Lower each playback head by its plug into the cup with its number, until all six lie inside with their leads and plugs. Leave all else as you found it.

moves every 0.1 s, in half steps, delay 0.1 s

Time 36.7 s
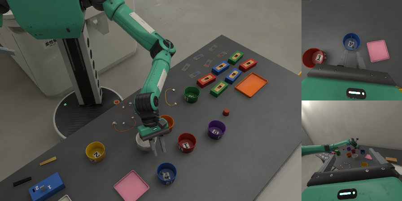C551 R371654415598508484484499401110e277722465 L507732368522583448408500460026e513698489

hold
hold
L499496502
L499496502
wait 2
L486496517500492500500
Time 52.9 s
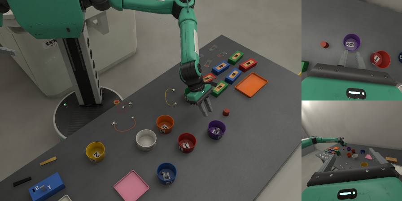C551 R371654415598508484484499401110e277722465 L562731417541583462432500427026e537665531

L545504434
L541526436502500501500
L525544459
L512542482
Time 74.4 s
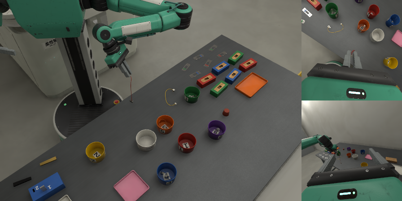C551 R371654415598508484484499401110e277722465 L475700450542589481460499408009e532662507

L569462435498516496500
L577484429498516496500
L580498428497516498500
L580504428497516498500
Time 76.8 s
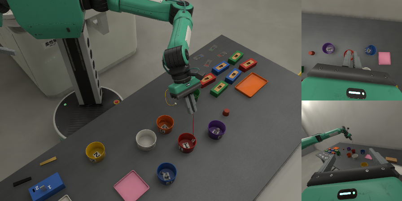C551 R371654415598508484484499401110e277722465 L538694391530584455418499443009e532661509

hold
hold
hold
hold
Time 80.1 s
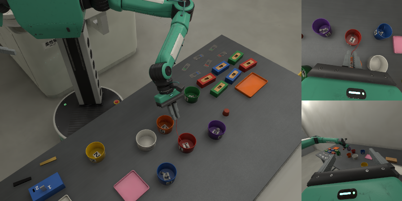C551 R371654415598508484484499401110e277722465 L526729405531584455418500443009e535666519

L523526442
L531524445
L535528449
L539532454
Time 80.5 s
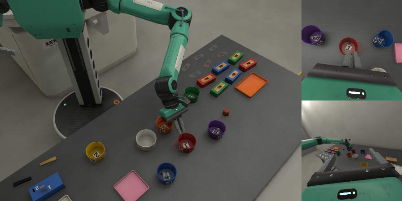C551 R371654415598508484484499401110e277722465 L531735393531584456418500443009e532670510

L536540470
L530546488
L519546502
L508540509
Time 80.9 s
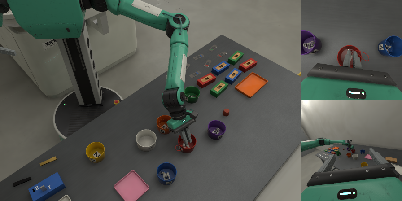C551 R371654415598508484484499401110e277722465 L538745387531584456418500443009e529675504

L501528508
L499516504
hold
hold
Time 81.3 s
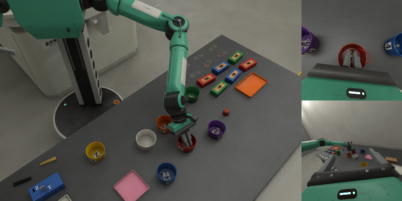C551 R371654415598508484484499401110e277722465 L539751388531584455418500443009e528677504

hold
hold
L499498502500500500510
L499498502500500500508
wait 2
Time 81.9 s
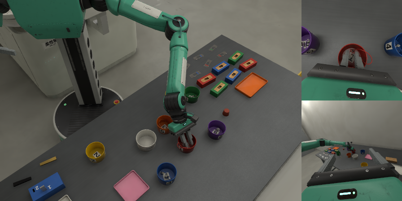C551 R371654415598508484484499401110e277722465 L539751388531584455418500443017e528677503

L496492505
L489474514
L480452525500500500503
L472430539
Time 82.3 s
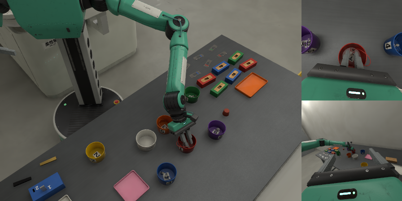C551 R371654415598508484484499401110e277722465 L539749389531584455418500443017e529676505

L465420547500500500506
L463432553
L466452549
L478474531
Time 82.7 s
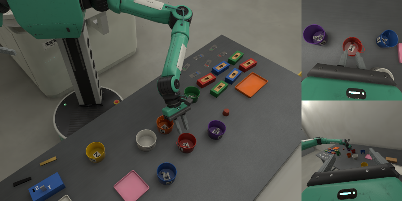C551 R371654415598508484484499401110e277722465 L531733400531584455418500443026e534669517

hold
hold
hold
L491498485500500500493
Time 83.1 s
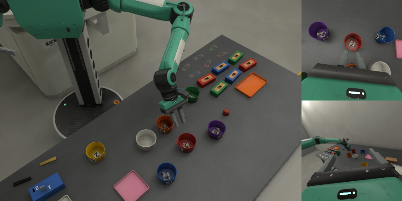C551 R371654415598508484484499401110e277722465 L530731402531584455418500443026e534668518

L483496464500500500481e488508457
L474496436e478514429
L468500418498500499495e469522414
L467522420
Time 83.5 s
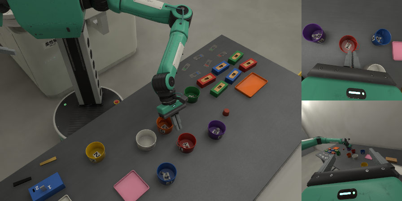C551 R371654415598508484484499401110e277722465 L527731395530584456418500443004e532670510

L472538432
L483540464
L495534491
L503530505
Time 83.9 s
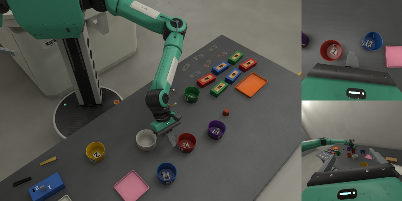C551 R371654415598508484484499401110e277722465 L521738380531584456418500443000e525675496

L508528509
L516514512
L522498517
L515482522
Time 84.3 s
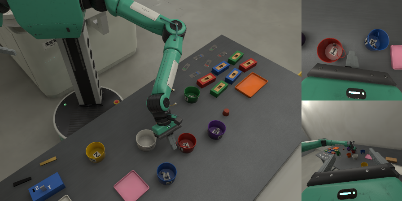C551 R371654415598508484484499401110e277722465 L523744381531584455418500443000e525677496

L507472523
L515478517
L525490507
L531500499
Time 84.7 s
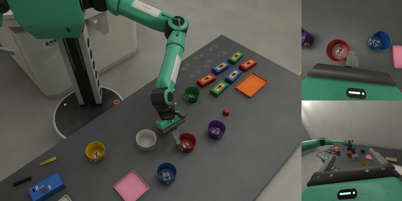C551 R371654415598508484484499401110e277722465 L527740385531584455418500443000e528675501

L530506498
L523516503
L519524508501500498500
L517530511
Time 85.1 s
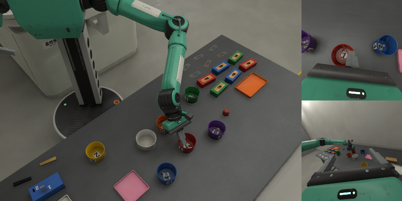C551 R371654415598508484484499401110e277722465 L533743385531584455418500443000e528676501

L516532512
L511526512
L504516511
L499506507
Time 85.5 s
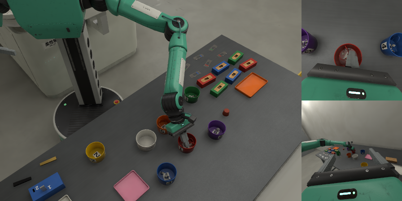C551 R371654415598508484484499401110e277722465 L537750387531584456418501443000e528678502

L499500504
hold
hold
hold
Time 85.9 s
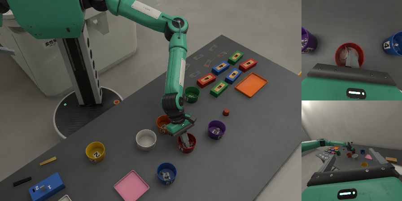C551 R371654415598508484484499401110e277722465 L537751388531584456418500443000e528678503

hold
hold
hold
L489474514
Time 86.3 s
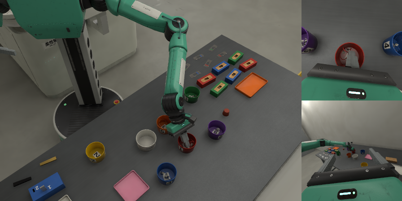C551 R371654415598508484484499401110e277722465 L538751388531584456418501443000e528678503

L479450527
L472428539e519464533
L465422547499500502526
L463432550
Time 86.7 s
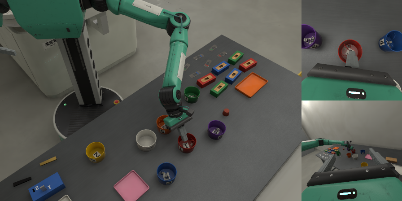C551 R371654415598508484484499401110e277722465 L533740394531584455418501443000e532671511

L464452548
L478474531
L491490511
hold
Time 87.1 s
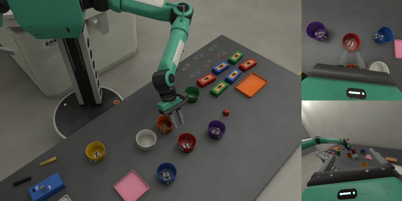C551 R371654415598508484484499401110e277722465 L528731402531584455418500443026e534668516

hold
hold
hold
hold
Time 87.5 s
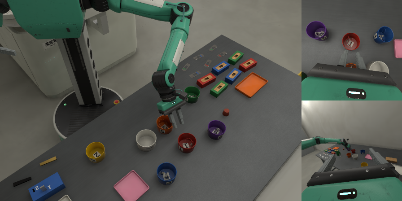C551 R371654415598508484484499401110e277722465 L528731401531584455418500443026e534668516

L509498492500500500493
L521498481500500500481
L537498466
L548498456501500498495
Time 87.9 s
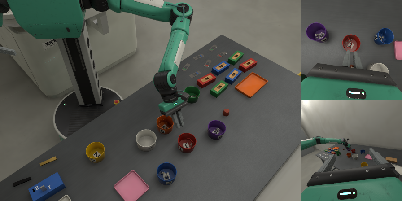C551 R371654415598508484484499401110e277722465 L530731399531584455418500443004e534669515

L550510456
L544524461
L526528477
L509524492
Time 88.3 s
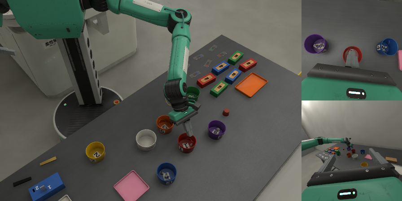C551 R371654415598508484484499401110e277722465 L541736389531584456418500443000e530672506

L500522503
L496522502
L496522502
L494520501
